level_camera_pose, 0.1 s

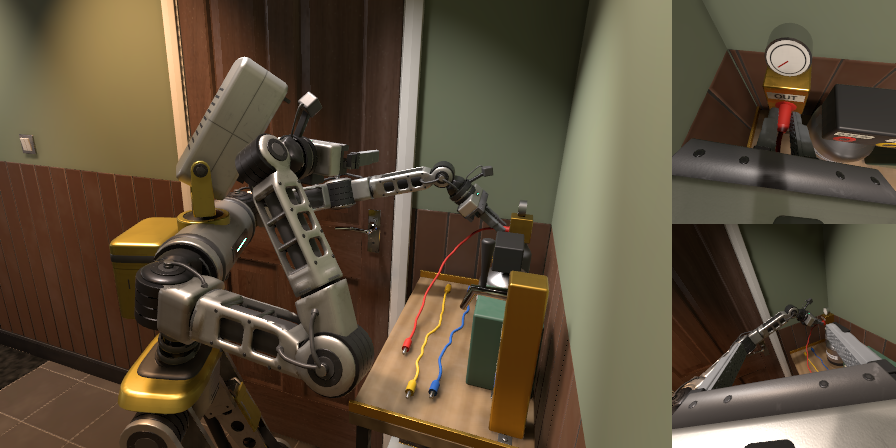R 15 133 794, 56 7 82, 82 4 -57, 110. L 441 386 1124, 75 64 -18, -38 19 -90, 17. Base. Camera 621, 0 32 95, 100 0 0
R504533448556507582582504443110 L610597531575564482462519410017 B500500500

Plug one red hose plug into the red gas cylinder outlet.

R505533448556507582582504443110 L614596530579560486463528411000
